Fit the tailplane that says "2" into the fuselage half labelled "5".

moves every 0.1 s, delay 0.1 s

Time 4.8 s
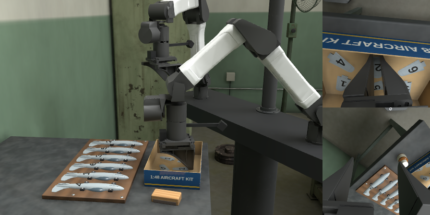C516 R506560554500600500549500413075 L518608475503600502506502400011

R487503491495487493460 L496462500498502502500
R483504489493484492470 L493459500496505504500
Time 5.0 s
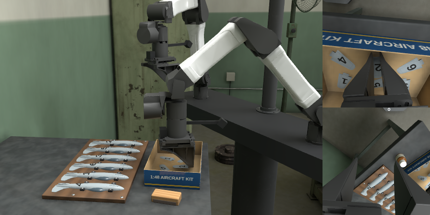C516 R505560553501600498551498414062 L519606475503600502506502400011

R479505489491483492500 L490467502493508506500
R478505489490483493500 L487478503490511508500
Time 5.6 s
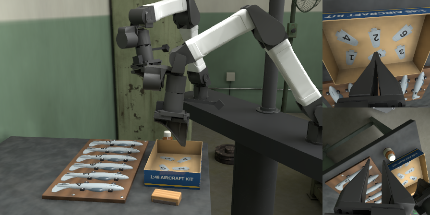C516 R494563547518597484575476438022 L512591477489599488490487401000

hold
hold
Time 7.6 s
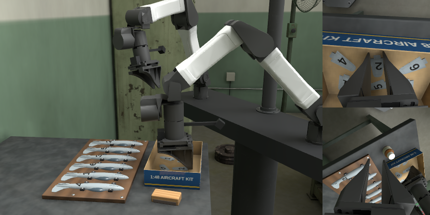C516 R493563547519597483576475440022 L518608476506600503502503400021

L500505501
hold
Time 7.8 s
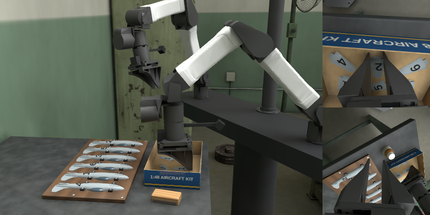C516 R493563547519597483576475440022 L518608476506600503502503400021

hold
L500503501500500500497
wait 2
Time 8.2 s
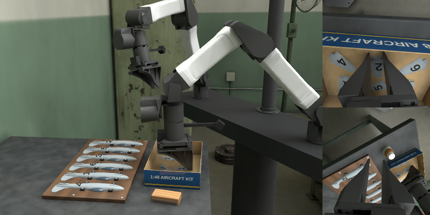C516 R493563547519597483576475440022 L518608476506600503502503400020

L500504501501500500497
hold
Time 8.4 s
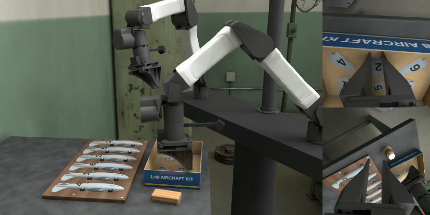C516 R493563547519597483576475440022 L518608476506600503502503400018

L500503501501500500497
hold
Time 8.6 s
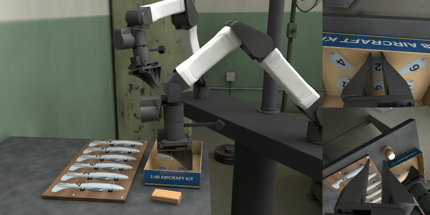C516 R493563547519597483576475440022 L518608476506600503502503400015

L500504502500500500497
hold
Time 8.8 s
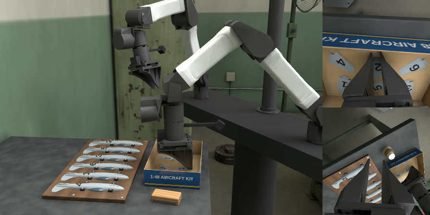C516 R493563547519597483576475440022 L518608476506600503502503400012

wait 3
R500500499499499500500 L500499501
R499501498499498500500 L500494501
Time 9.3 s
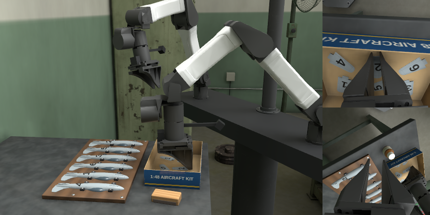C516 R493563547519597483576475440022 L518608476506600503502503400011

R497501496498496499500 L499485501
R496502494497494499500 L498476501500500501500
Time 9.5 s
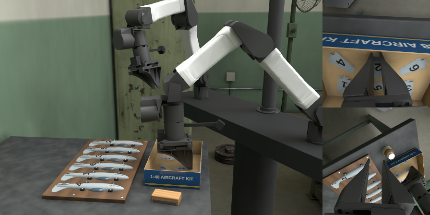C516 R492563546519597483576474441022 L518608476507600503502503400011

R493503491494491498500 L495466501498503503500
R490505490492489498500 L493462501495505505500
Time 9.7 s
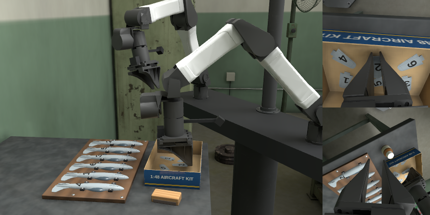C516 R492563545520596482578473444022 L518604476506600502501502400011

R488506488491487498500 L488468502491509507500
R488506487491487499500 L486479504489511509500
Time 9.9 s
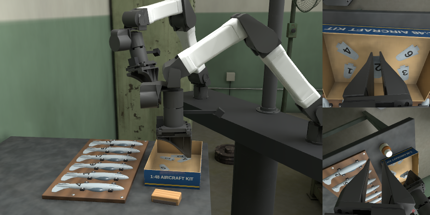C516 R490564544523595478582469451022 L516597476503600500498500400011

R488506486490487499500 L484487505488513511500
R490506486490487499500 L482490505487513512500
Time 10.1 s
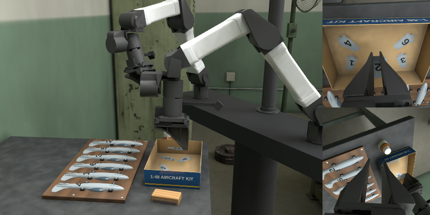C516 R488565541525593475585466460022 L514592477497600493492493401011

R491506486490487499500 L482493506487512513500
R492506485491486500500 L483494507487512513500
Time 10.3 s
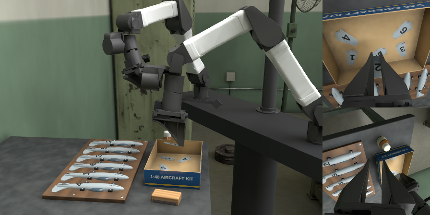C516 R486566539528592471588463469022 L510591478489598486484484403011

R494506483491486500500 L484496509487512513500
R496507483491487500500 L484496510486511513500
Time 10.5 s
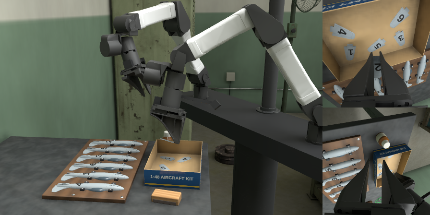C516 R485567537530590469590462477022 L508590479481596481480477405011

R499506482491487500500 L485497512486510513500
R501506481491486500500 L487496513486510514500
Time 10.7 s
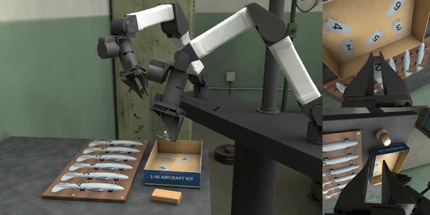C516 R483569533533588466592461489022 L504589481469591473475465410011

R503506480491486500500 L489496514487509515500
R505506480491486500500 L491497515487509515500
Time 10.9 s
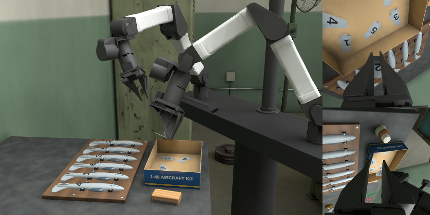C516 R483570530536586464592461500022 L502589484459585468473455415011

R508506480491486500500 L494497517487508516500
R510506479491486500500 L497497517487507516500
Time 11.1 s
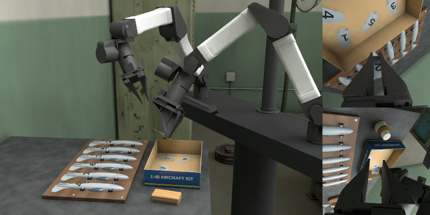C516 R484571526539584463592461510022 L500588486449578464473446421011

R513506479492486500500 L500497517487506517500
R514505479492486500500 L502497518487505517500
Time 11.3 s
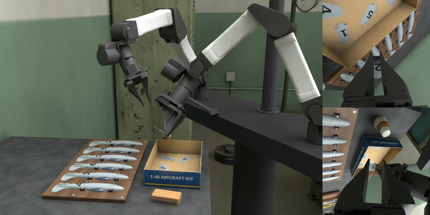C516 R486572522543582462590462521022 L499588490440569460476437427011

R515505479492487500500 L507496517488504517500
R515504480493488500500 L510495515490503516500
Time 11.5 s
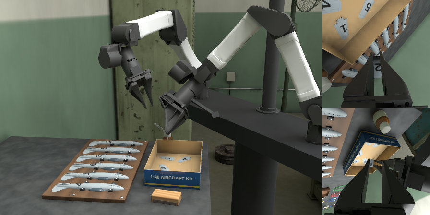C516 R488573518546580462588464530022 L500587493431559458480429433011

R513503485495490500500 L511497512493502513500
R510502489496493500500 L509497508495501510500
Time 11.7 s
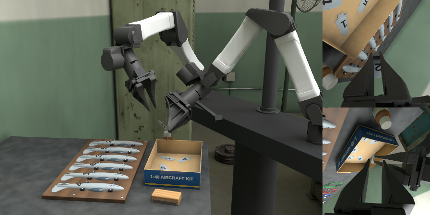C516 R491574514549578462586466539022 L501587496424548456487423438011

R506501494 L506498504
R503501497499498500500
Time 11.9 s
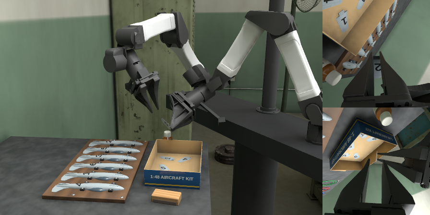C516 R493574512551578462583467544022 L503586498421541455492420441011

hold
hold
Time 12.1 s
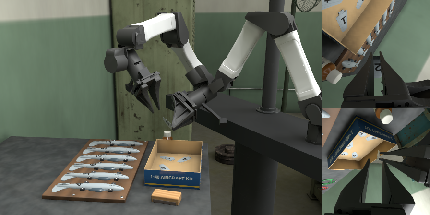C516 R493574512551577462583467545022 L504586498420540455493419441011

R506503499499501500500
R512507498
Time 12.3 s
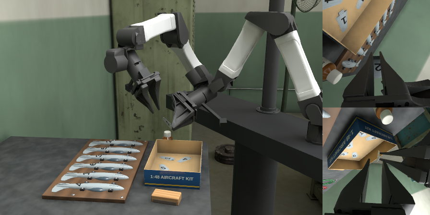C516 R493574512551577462583467546022 L504586498420540455493419441011

R516511494498501499500
R517512489
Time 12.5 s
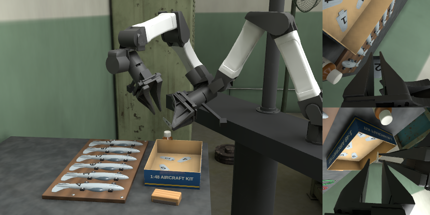C516 R495575511551577462583468545022 L504586498420540455493419441011

R514512488500501500500
R509510490501501501500
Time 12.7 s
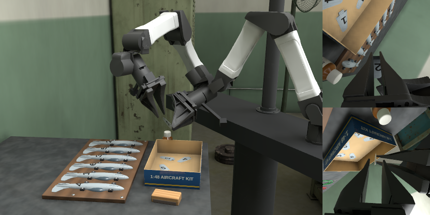C516 R498578509551576460583468545022 L504586498420540455493419441011

R504506495
R502504498
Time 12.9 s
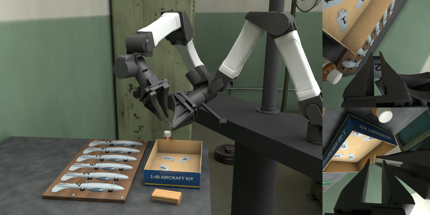C516 R500580507550577460584468545022 L504586498420540455493419441011

hold
hold
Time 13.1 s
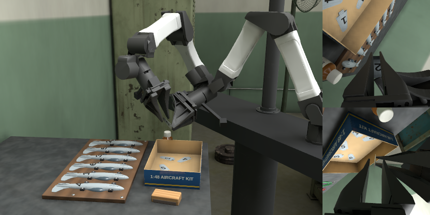C516 R501580507550577461584468545022 L504586498420540455493419441011

R500501500500500500479
hold
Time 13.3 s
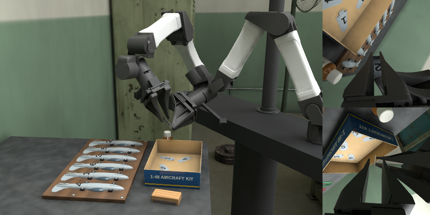C516 R501581507550577461584468545022 L504586498420540455493419441011

hold
hold
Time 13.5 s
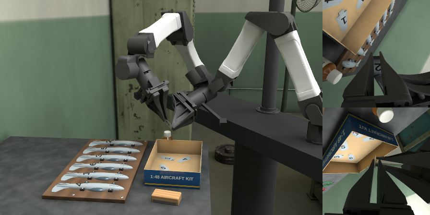C516 R501581507550577460584469545001 L504586498420540455493419441011

hold
hold
L500500500499500500539
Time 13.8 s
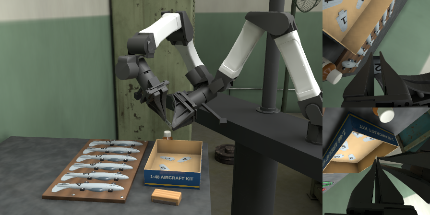C516 R501581507550577460584469545001 L504586498420540455493419441011

hold
L500500499
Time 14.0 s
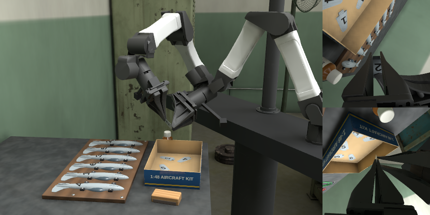C516 R501581507550577460584469545001 L504586499420540455493419441024

hold
hold
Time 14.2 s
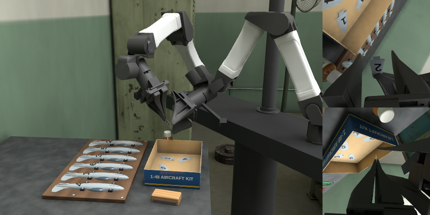C516 R501581507550577460584469545001 L504586498420539455493419442050

hold
R493500502500498504500 L501499499
R485500503500496508500 L503499499
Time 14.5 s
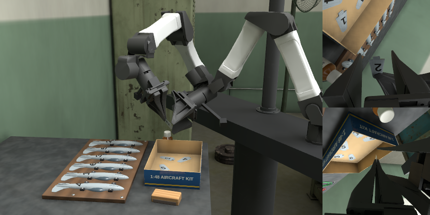C516 R500581507550577460584469545001 L504586498420539455493419442050

R478500502500493513500 L504498499
R473501501500491516500 L505497500
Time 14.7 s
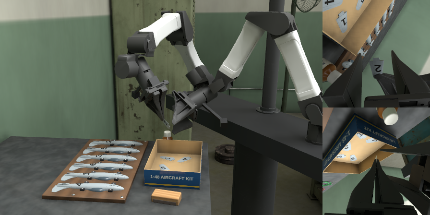C516 R497581507546580462584474547001 L505586498420539455493419442050

R470501501501489517500 L506497500
R469502501501489517500 L507498500
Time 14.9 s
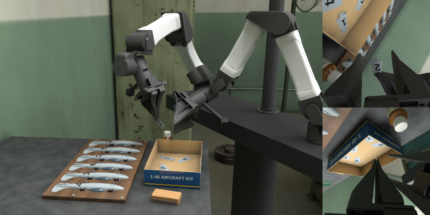C516 R492581507539585464583483552001 L505585498420539455493419442050

R469502501502488517500 L507498499
R470502502502488517500 L506498499
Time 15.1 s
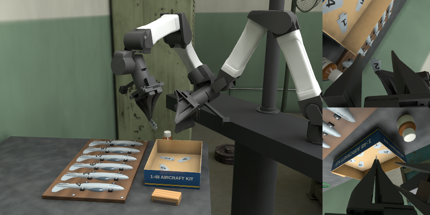C516 R488581508534588467582490557001 L506585498420539455493419442050

R470502502503488517500 L506498498
R470502502503488517500 L506498498500499500500
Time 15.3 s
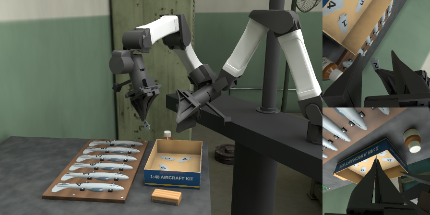C516 R481581508525593471576500564001 L508585498420539455493419442050

R469502502504488517500 L505498497
R469502502505488517500 L504498496500498500500
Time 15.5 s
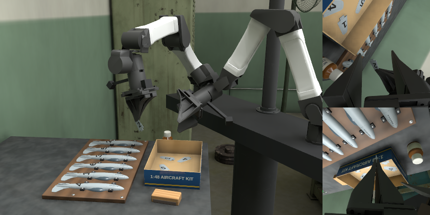C516 R475582508516595475571506570001 L509584498420539454494419442050

R469502502505488516500 L504499494
R470502502506487515500 L503499494500498500500
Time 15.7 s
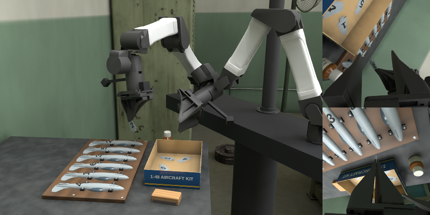C516 R471582509510597478566510574001 L509584497421539454494419442050

R471502502506487515500 L502499493500498500500
R472503501507487515500 L501499493500498500500
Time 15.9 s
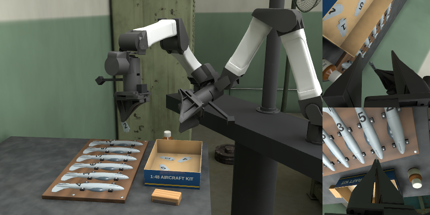C516 R465582509502598482559513580001 L510584496421539453494419442050

R472503502508488515500 L500500493500498500500
R472503502509488515500 L500500493500498500500
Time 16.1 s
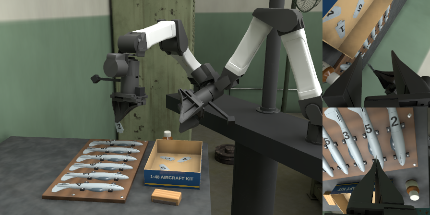C516 R459583509491599487548515586001 L510584495422539452495419441050

R473503503509488514500 L500500493500498500500
R473503503510488514500 L500500493500498500500
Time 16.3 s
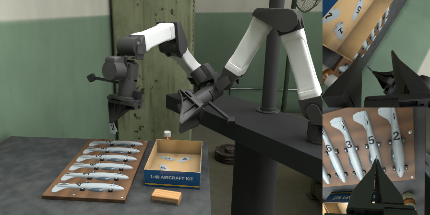C516 R454583510483598492540514590001 L510584493422539451496419441050

R474502503510488513500 L500499494500498500500
R475503502511488513500 L500499494500498500500
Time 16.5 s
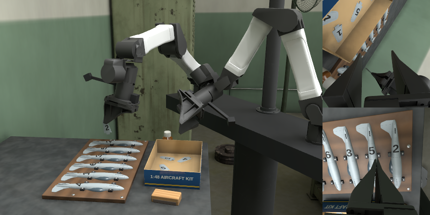C516 R449584511475597497532511594001 L510584492423539450497419441050

R476504502511489512500 L500500493500498500500
R479507502511490511500 L499500494500498501500
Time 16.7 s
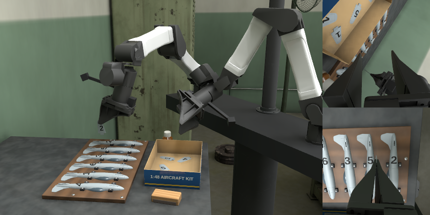C516 R444584511467594501524507597001 L510584491424540449497419441050

R486511502508493508500 L499499495
R492514502 L499499497500499500500
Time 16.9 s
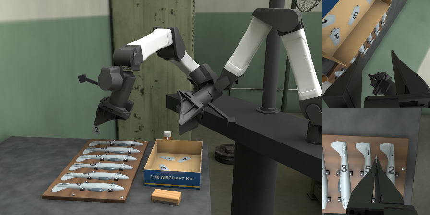C516 R441586511461592506518502598001 L509584490424539448498419441050

R496512502 L500500498
hold
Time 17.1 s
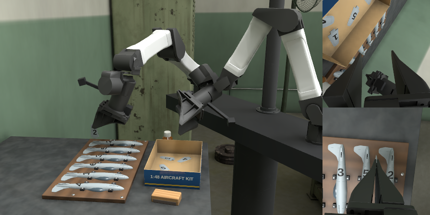C516 R439588512459591507516500599001 L509584489424539448498419441050

hold
hold
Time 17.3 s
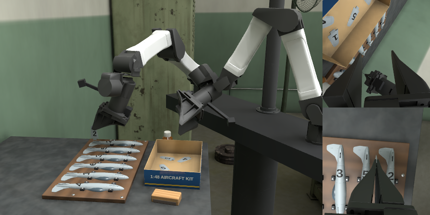C516 R439589512459591507516500599001 L509584489424539448498419441050

R498506491500499500500
R496510483499498499500
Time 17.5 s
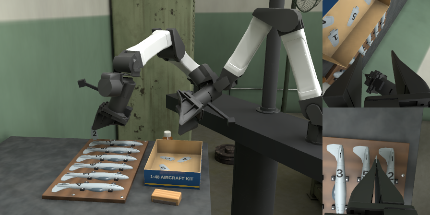C516 R440589511459591507516500599001 L509584489424539448498419441050

R495512485498499499500
R498510491
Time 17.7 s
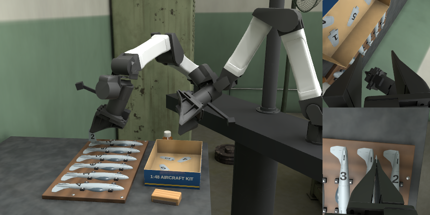C516 R438591508459591505515501599001 L509584489424539448498419441050

R500507497
hold
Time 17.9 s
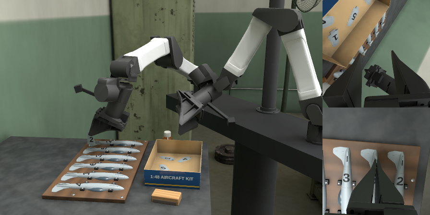C516 R438593507459591504515502599001 L509584489424539448498419441050

hold
R501502499
R501502499499500500500
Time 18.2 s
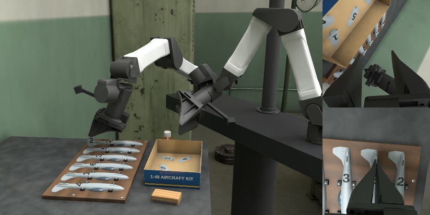C516 R438593507459591504515502599001 L509584489424539448498419441050

R501501500
R501501500
